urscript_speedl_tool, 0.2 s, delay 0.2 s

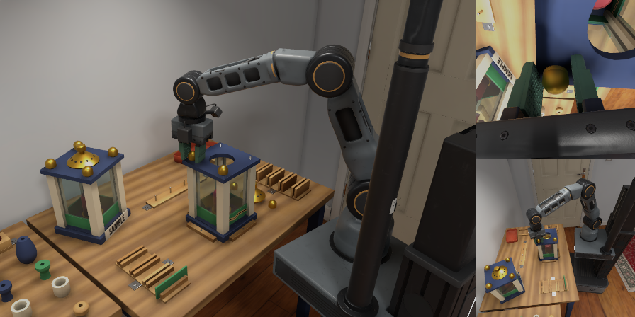R -109 517 967, -1 100 -1, 91 0 -42, 33. Base. Camera 1516, 1 48 88, 100 -2 0

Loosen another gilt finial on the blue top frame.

speedl(in_tool([-0.001, 0.000, -0.004, -0.01, 0.01, 2.22]), a=5)
rq_move(165)
set_base([0.000, 0.000, 0.00])
